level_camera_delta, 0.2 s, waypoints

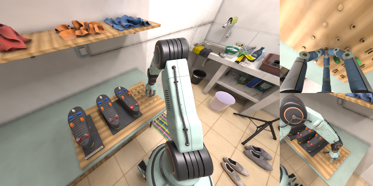R 95 669 572, 0 100 0, -80 0 60, 13, tips 0 -13 146, 12 7 146, -14 9 146. Base. Camera 714, 0 75 67, 100 0 0

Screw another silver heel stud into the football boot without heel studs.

R499477498500477500487t500510495i490494494m511493493 B500500500
